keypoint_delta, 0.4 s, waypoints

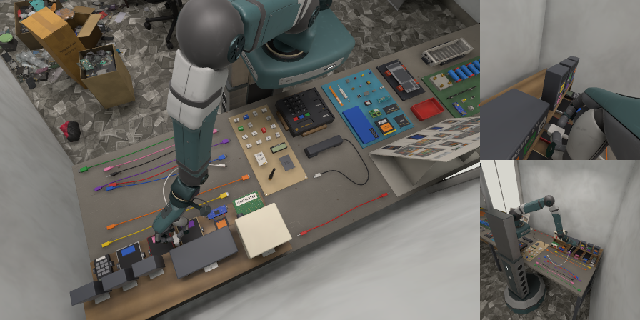R -168 772 58, 15 88 -45, -91 -6 -42, 4, tips 18 33 108, 18 58 109, 6 45 63. Base. Camera 1690, 3 93 38, 100 -3 0

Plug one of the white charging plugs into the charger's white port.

R502498492496501502504501506t502523482i505478485m500500500 B500500500
